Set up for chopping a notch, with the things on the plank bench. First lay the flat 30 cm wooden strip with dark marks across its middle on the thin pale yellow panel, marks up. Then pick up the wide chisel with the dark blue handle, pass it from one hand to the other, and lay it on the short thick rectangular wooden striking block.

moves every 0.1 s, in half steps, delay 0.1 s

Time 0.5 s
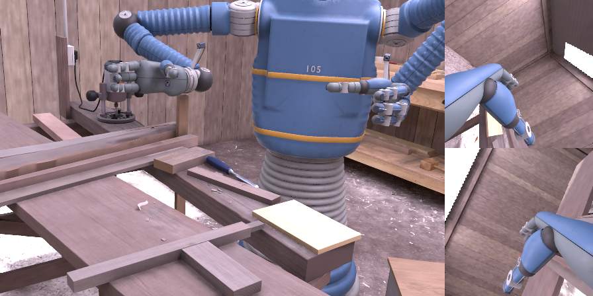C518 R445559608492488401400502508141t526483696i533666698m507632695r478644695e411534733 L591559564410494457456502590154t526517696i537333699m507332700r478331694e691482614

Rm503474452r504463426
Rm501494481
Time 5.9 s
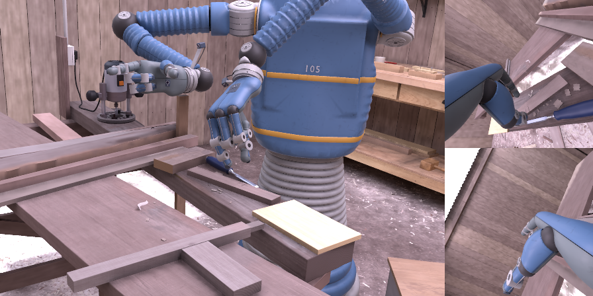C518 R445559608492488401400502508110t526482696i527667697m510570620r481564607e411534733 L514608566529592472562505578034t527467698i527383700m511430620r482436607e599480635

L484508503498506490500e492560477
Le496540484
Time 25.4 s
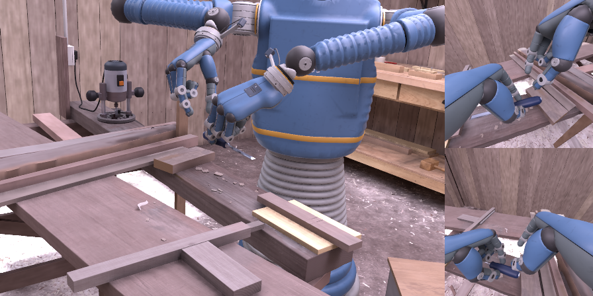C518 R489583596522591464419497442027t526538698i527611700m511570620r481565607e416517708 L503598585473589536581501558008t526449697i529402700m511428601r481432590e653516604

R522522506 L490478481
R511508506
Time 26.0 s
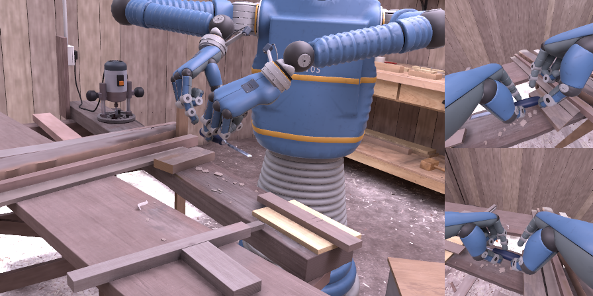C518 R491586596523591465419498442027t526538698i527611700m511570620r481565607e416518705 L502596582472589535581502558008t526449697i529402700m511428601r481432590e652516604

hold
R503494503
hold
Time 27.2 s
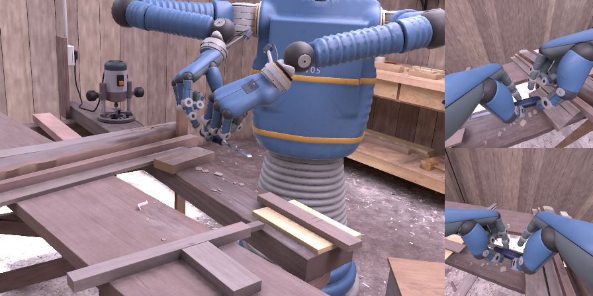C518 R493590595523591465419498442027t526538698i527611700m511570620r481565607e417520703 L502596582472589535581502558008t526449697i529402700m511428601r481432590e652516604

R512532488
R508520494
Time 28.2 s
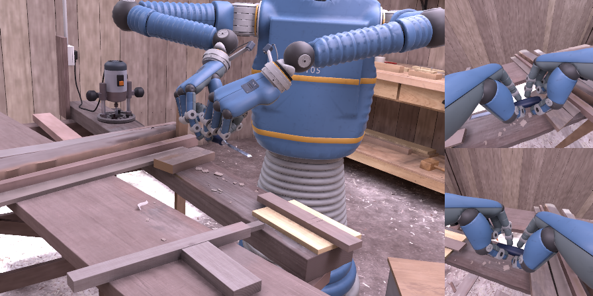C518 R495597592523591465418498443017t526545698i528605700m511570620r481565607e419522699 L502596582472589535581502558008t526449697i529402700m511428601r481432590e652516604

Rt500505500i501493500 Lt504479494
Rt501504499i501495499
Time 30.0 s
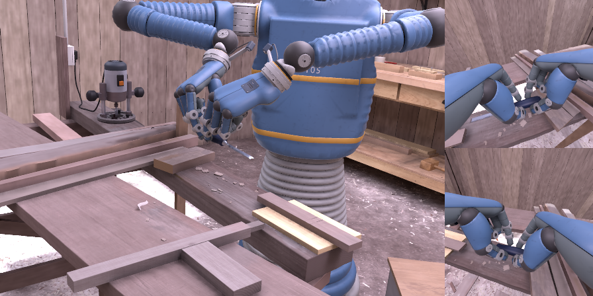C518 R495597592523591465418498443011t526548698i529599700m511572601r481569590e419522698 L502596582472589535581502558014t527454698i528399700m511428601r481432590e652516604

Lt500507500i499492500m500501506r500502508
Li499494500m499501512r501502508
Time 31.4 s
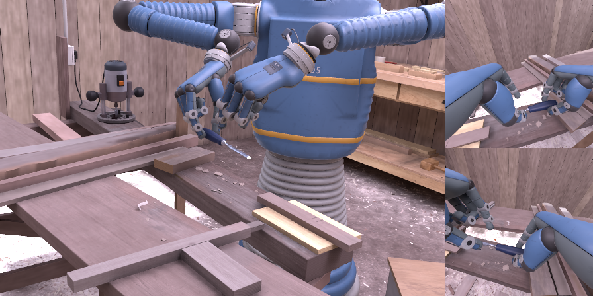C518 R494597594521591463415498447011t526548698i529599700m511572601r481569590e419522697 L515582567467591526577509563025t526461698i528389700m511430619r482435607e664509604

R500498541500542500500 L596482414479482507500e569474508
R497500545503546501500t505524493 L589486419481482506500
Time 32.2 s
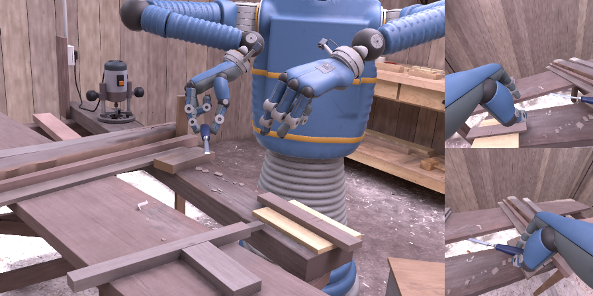C518 R492597607501590456400499497011t526548698i529599700m511572601r481569590e429520679 L539579542459591504564526572025t526461698i528390700m511430619r482435607e685500607

R496500543506548499500e557438439
R497502538507548501500e555436444 L502498504499500498500
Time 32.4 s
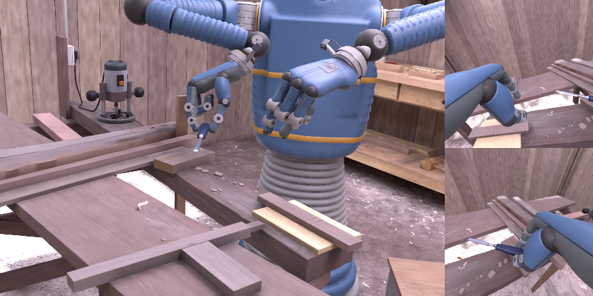C518 R491598611495590457401499511011t526548698i529599700m511572601r481569590e433515674 L540578541458591503563527572025t526461698i528390700m511430619r482435607e686500607

R499506538504548500500e556440448 L502498504
R500512535504548500500e556442452
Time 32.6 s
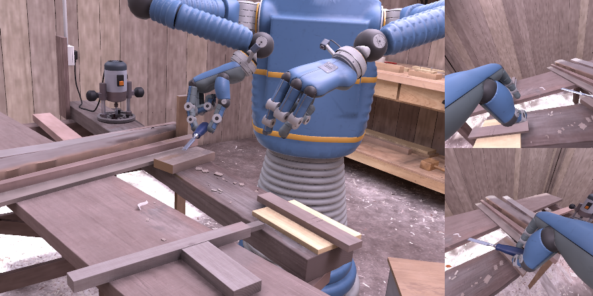C518 R490598614489591459403500525011t526548698i529599700m511572601r481569590e438509669 L539578541458591503564527572025t526461698i528389700m511430619r482435607e686499607

R499516533504546500500e557454454
R498520527504544500500e551460461
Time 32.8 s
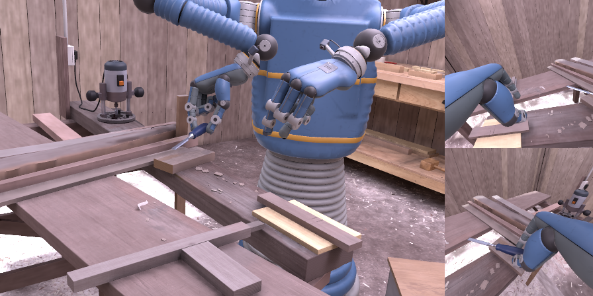C518 R490600617484591461408500538011t526548698i529599700m511572601r481569590e442504665 L539579541459591503564527572025t526461698i528390700m511430619r482435607e685500607

R500528522504540500500e547472463
R502530514502534499500e545476468
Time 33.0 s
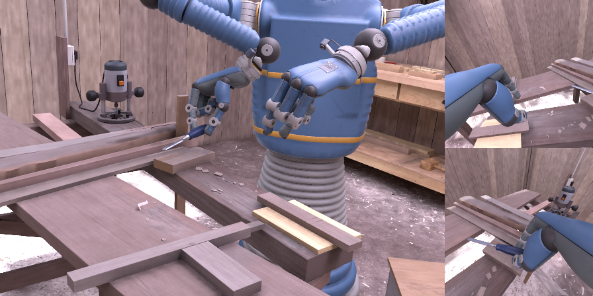C518 R489602620479591464413499550011t526548698i529599700m511572601r481569590e446501662 L539578541459591503564527572025t526461698i528390700m511430619r482435607e685499607

R503530507502528499500e540486470
R503524503502520499500e531492476
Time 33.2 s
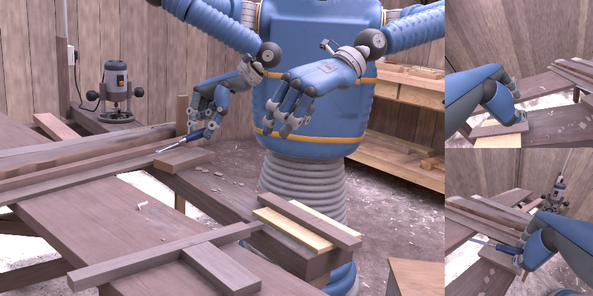C518 R489605621475591467419499558011t526548698i529599700m511572601r481569590e450498659 L539579541459591503564527572025t526461698i528390700m511430619r482435607e685499607

R503514501e520496485
Re509500492
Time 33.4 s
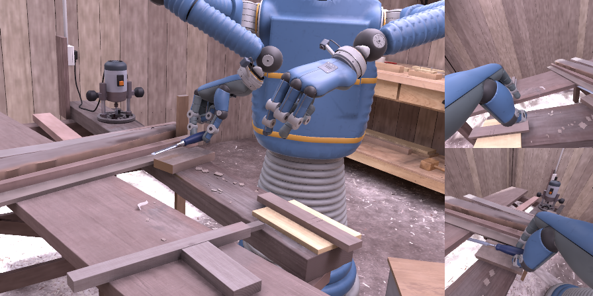C518 R489608621473591469423498564011t526548698i529599700m511572601r481569590e454497656 L539578541459591503564527572025t526461698i528390700m511430619r482435607e685499607

hold
R502496504
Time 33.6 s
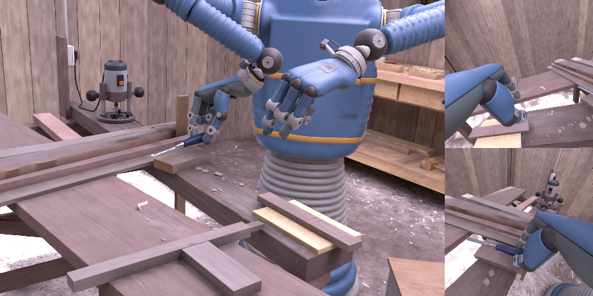C518 R489608621473591470423498564011t526548698i529599700m511572601r481569590e454497656 L539579541459591503564527572025t526461698i528390700m511430619r482435607e685499607

hold
R503498503
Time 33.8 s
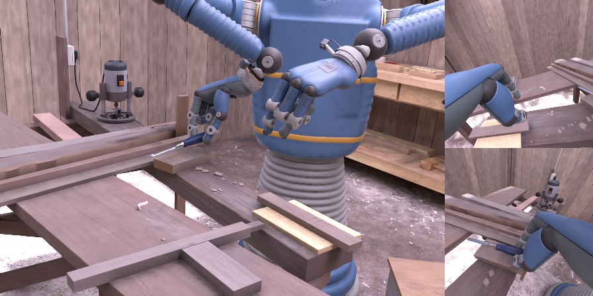C518 R489608621473591470423499564011t526548698i529599700m511572601r481569590e454497656 L539578541459591503564527572025t526461698i528390700m511430619r482435607e685499607

R503506503e511504491
R503514503498500501500e519496488
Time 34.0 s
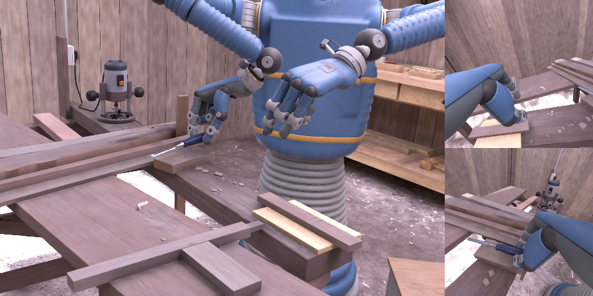C518 R489608621473592470423499563011t526548698i529599700m511572601r481569590e454497656 L539579541459591503564527572025t526461698i528390700m511430619r482435607e685499607

R503522503e523496484
R503524503e527494482
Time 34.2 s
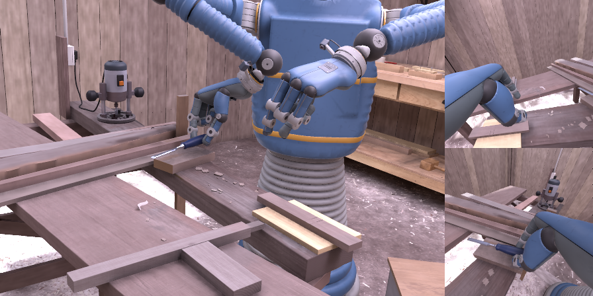C518 R489610621473591469423499564011t526548698i529599700m511572601r481569590e455496656 L539579541459591503564527572025t526461698i528390700m511430619r482435607e685499607

R504524505499500503500e526496480
R503522503e527494482
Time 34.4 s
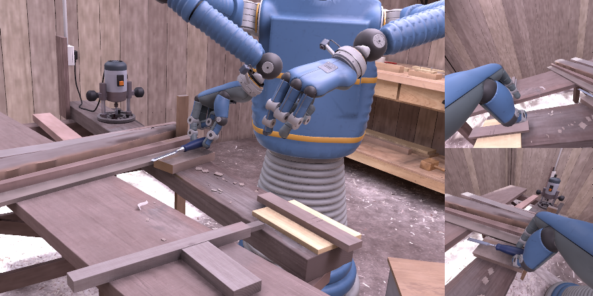C518 R489613621473591469423499563011t526548698i529599700m511572601r481569590e457496655 L539578541459591503564527572025t526461698i528390700m511430619r482435607e685499607

R503512503
hold
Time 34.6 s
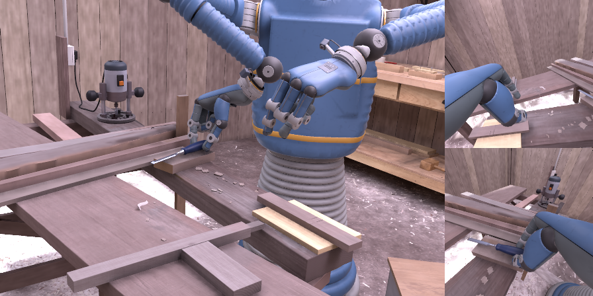C518 R489615621472591468423498563011t526548698i529599700m511572601r481569590e459495653 L539579541459591503564527572025t526461698i528390700m511430619r482435607e685499607

R502498504
R501498502
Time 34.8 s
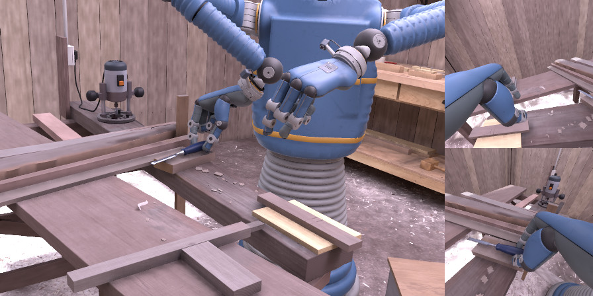C518 R489615621472591468423498564011t527548698i529600700m511572601r481569590e460494653 L540579541459591503564527572025t526461698i528390700m511430619r482435607e685500607

hold
Rt504518496i502482495
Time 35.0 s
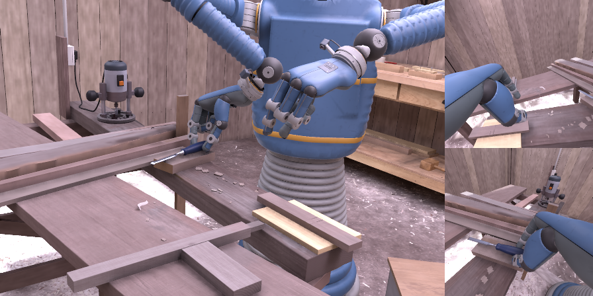C518 R489615621472591468423499564011t527548698i529600700m511572601r481569590e460494653 L539578541459591503564527572025t526461698i528390700m511430619r482435607e685499607

Rt501506499i500494499
Rt500499500i500501500
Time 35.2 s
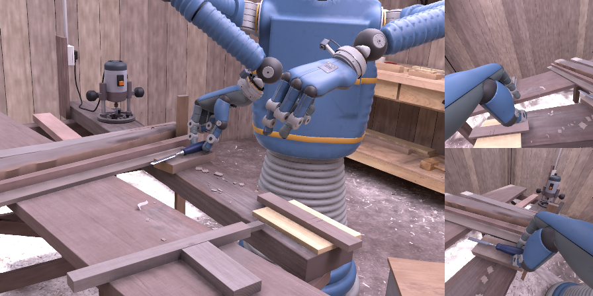C518 R489615621472591469423499564012t527548698i529600700m511572601r481569590e460494653 L540579541459591503564527572025t526461698i528390700m511430619r482435607e685499607

Rt500498500i501502500
Rt500496500i501502499
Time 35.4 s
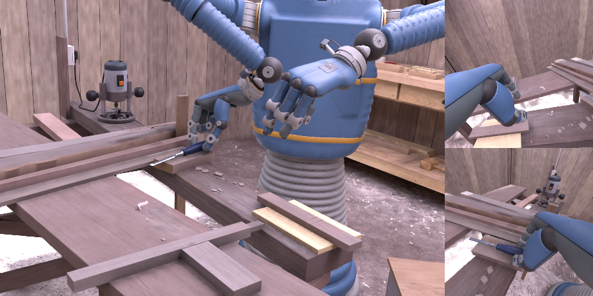C518 R489615621472591469423499564014t527548698i529602701m511572601r481569590e460494653 L540579541459591503564527572025t526461698i528390700m511430619r482435607e685500607

Rt500495500i500503499
Rt499490500i498508499m500498508r500497507
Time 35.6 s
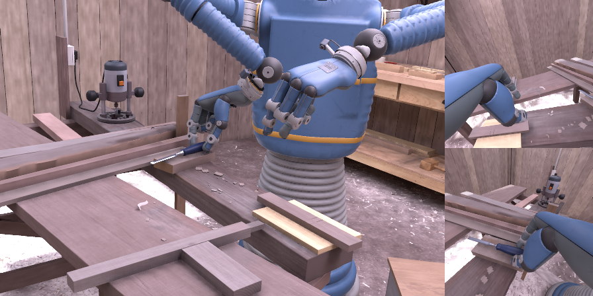C518 R489615621472591469423499564015t527547698i529603700m511572601r481569590e460494653 L539579541459591503564527572025t526461698i528390700m511430619r482435607e685500607

Rt499490500i498507500m500499509r500498508
Rt499491500m500500509r500498508
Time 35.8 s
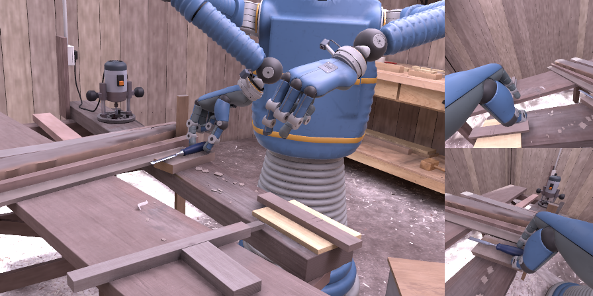C518 R489615621472591469423498564021t527542698i528608700m511570605r481567594e460494653 L539579541459591503564527572025t526461698i528390700m511430619r482435607e685500607

Rt499494500m500500503r500499509
R503494503t499498500m500500503r500498508
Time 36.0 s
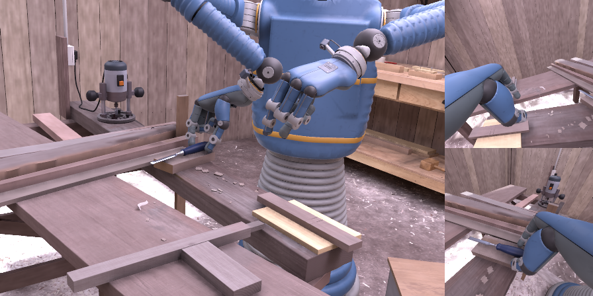C518 R489615621472591469423498564028t527537698i528610700m511571610r481566599e460494653 L539579541459591503564527572025t526461698i528390700m511430619r482435607e685500607

R508476509t500503500m500500503r500499506e514474498
R513452516500498500500t500504500m500500503e523442503
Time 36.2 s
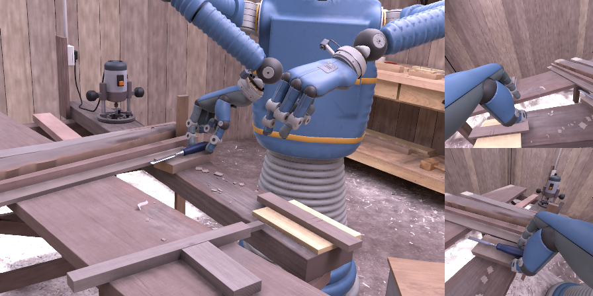C518 R489615621472591469423498564029t526535698i528610700m511570612r481565605e460495653 L539579541459591503564527572025t526461698i528390700m511430619r482435607e685500607

R518424521500492500500m499500504r500500501e518422516
R518404521500482500500t500502500
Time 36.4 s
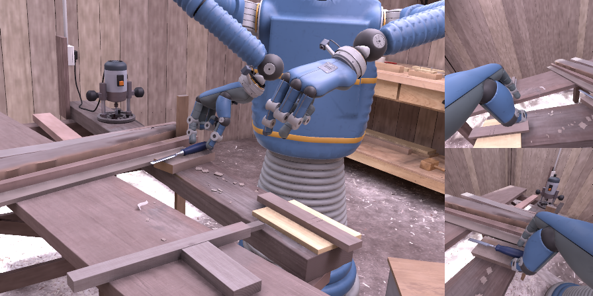C518 R490611623473591468422499563026t527538698i528610700m511570614r481565606e461491653 L539579541459591503564527572025t526461698i528390700m511430619r482435607e685499607

R511392517500472500500m500500504
R505388511500464500500i500499500m500500504e487408562
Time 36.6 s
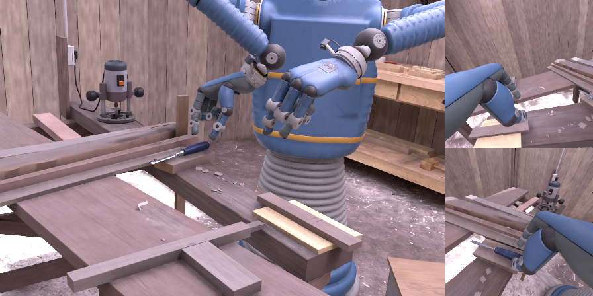C518 R492603624475591466419499558025t527539698i528611700m511570616r481565606e462483655 L540579541459591503564527572025t526461698i528390700m511430619r482435607e685499607

R499392507501460502500e493398570
R498400505501462502500e489408572
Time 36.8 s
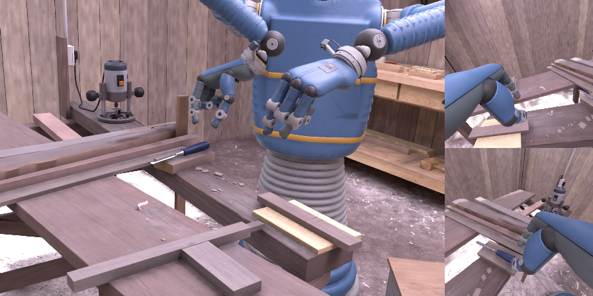C518 R492592625480591463411500546025t527540698i528610700m511570619r481565606e460470664 L539579541459591503564527572025t526461698i528390700m511430619r482435607e685500607

R500412504501468502500m500500501
R502426504501474502500
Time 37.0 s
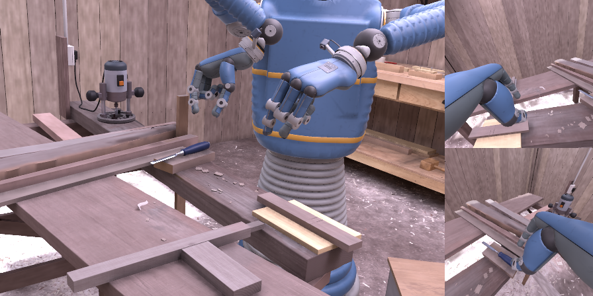C518 R492586625483591461407499538025t527540698i528610700m511570619r481565606e459466668 L539579541459591503564527572025t526461698i528390700m511430619r482435607e685500607

R501442502501480502500
R501456502501484502500
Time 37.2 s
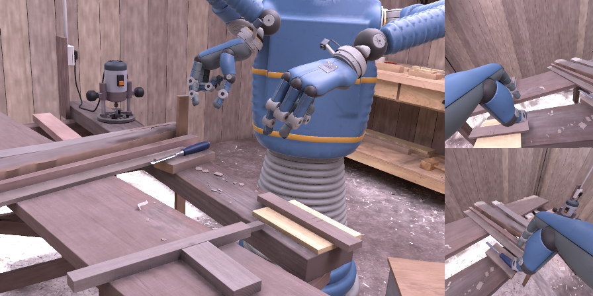C518 R492580625487591460405499530024t527540698i528610700m511570619r481565606e457461674 L539578541459591503564527572025t526461698i528390700m511430619r482435607e685499607

hold
R503486503
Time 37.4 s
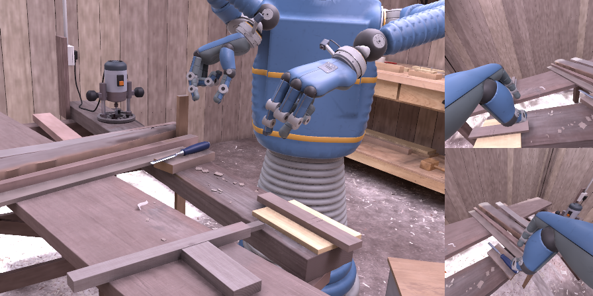C518 R492576625489591460403499526024t527540698i528610700m511570619r481565606e455459678 L539579541459591503564527572025t526461698i528390700m511430619r482435607e685499607

R503494503499500503500
hold
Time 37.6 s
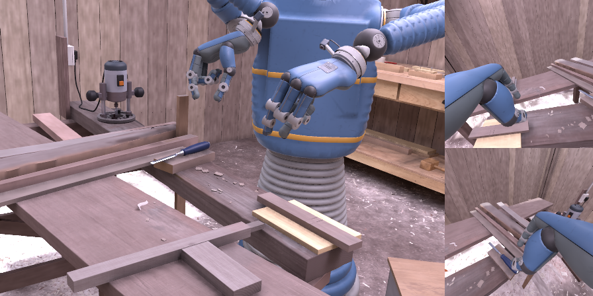C518 R492575625489591460403499525024t527540698i528610700m511570619r481565606e454458679 L539579541459591503564527572025t526461698i528390700m511430619r482435607e685499607

hold
hold
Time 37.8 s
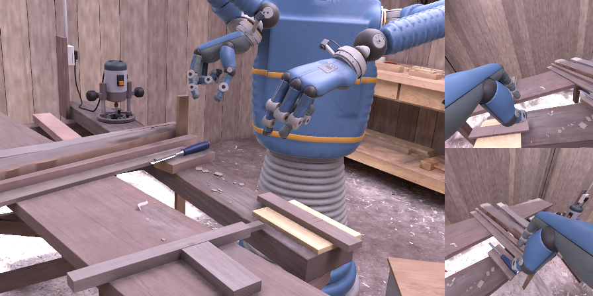C518 R492575625488591460403498525024t527540698i528610700m511570619r481565606e455458679 L539579541459591503564527572025t526461698i528390700m511430619r482435607e685499607

hold
hold
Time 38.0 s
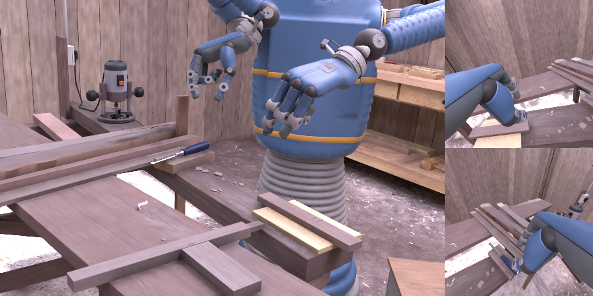C518 R492575625488591460403498525024t527540698i528610700m511570619r481565606e455458679 L539579541459591503564527572025t526461698i528390700m511430619r482435607e685499607

hold
hold
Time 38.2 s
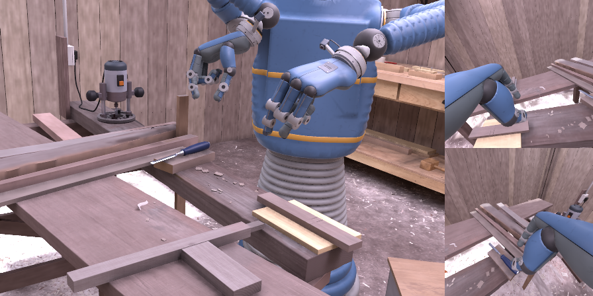C518 R492575625488591460403498525024t527540698i528610700m511570619r481565606e455458679 L539579541459591503564527572025t526461698i528390700m511430619r482435607e685499607

hold
hold
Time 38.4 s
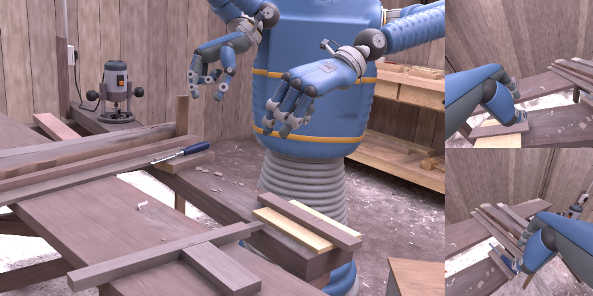C518 R492575625488591460403498525024t527540698i528610700m511570619r481565606e455458679 L539579541459591503564527572025t526461698i528390700m511430619r482435607e685499607

hold
hold
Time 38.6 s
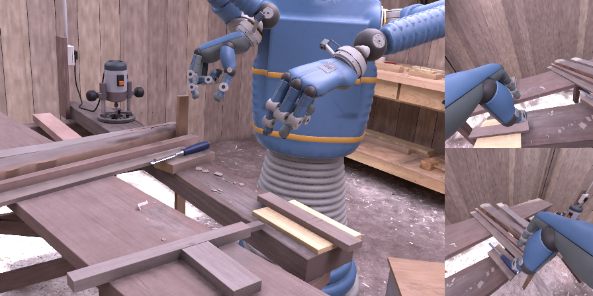C518 R492575625488591460403498525024t527540698i528610700m511570619r481565606e455458679 L539579541459591503564527572025t526461698i528390700m511430619r482435607e685499607

done
